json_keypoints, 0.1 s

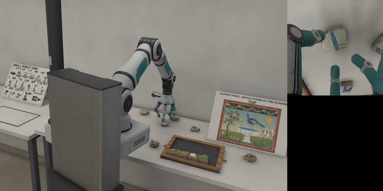R 703 140 70, 0 0 -100, 68 -73 0, 62, tips 0 -39 146, 113 -37 129, 22 31 146, -23 31 147, -113 -37 129. Base. Camera -648 -639 746, 77 55 -33, 59 -80 5
{"arm": {"points": [703.0, 139.9, 189.7, 675.4, 169.5, 69.6, 730.9, 109.5, 69.9], "thumb": [0.0, -39.1, 146.5], "index": [113.0, -36.6, 129.1], "middle": [22.5, 31.4, 146.3], "ring": [-22.8, 31.4, 146.5], "little": [-112.7, -36.8, 129.1]}, "base": [0.0, 0.0, 0.000]}

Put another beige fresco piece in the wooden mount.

{"arm": {"points": [703.2, 139.8, 185.5, 675.7, 169.4, 65.3, 731.3, 109.5, 65.7], "thumb": [0.0, -39.0, 146.5], "index": [113.0, -36.6, 129.3], "middle": [22.8, 30.8, 146.2], "ring": [-22.2, 32.0, 146.2], "little": [-113.2, -37.0, 129.4]}}
